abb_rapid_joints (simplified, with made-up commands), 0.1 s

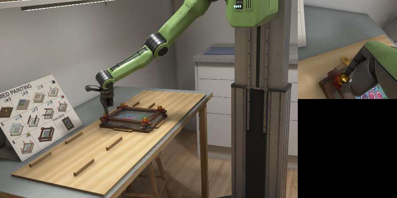R joints 25 37 36 -84 118, 352 -603 81, 1 -2 -100, -77 -64 1, 6, tips 11 32 124, 15 62 125, 7 45 62, -10 43 55. Torso joints 887. Base. Camera 1536 529 648, -77 -56 -30, -57 82 -7
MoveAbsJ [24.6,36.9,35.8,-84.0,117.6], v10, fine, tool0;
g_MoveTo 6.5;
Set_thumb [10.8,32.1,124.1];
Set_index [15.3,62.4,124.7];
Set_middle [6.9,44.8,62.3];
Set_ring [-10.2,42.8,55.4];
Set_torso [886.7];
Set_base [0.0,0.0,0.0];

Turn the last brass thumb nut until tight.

MoveAbsJ [25.0,37.1,35.3,-83.3,116.4], v30, fine, tool0;
g_MoveTo 0.0;
Set_thumb [18.8,46.1,120.1];
Set_index [16.3,53.4,121.7];
Set_ring [-10.1,42.1,55.9];
